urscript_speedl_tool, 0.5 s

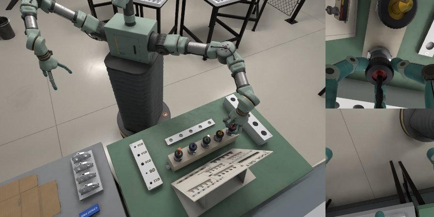R -624 806 818, 0 100 0, 95 0 -32, 142, tips 0 -82 147, 71 41 147, -71 41 147. L 395 908 543, 0 100 0, -94 0 35, 37, tips 0 26 146, 23 -13 146, -23 -12 147. Base. Camera 1044, 1 80 59, 100 -1 0

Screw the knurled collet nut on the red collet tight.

speedl(in_tool([0.000, 0.000, 0.000, 0.00, 0.00, 0.00]), a=5) # right
rq_move(0) # right
set_thumb([0.000, 0.000, 0.000]) # right
set_index([0.000, 0.000, 0.000]) # right
set_middle([0.000, 0.000, 0.000]) # right
speedl(in_tool([0.000, -0.001, -0.002, 0.01, 0.00, -1.54]), a=5) # left
rq_move(168) # left
set_thumb([0.000, 0.011, 0.001]) # left
set_index([0.014, -0.008, 0.001]) # left
set_middle([-0.013, -0.007, 0.001]) # left
set_base([0.000, 0.000, 0.000])
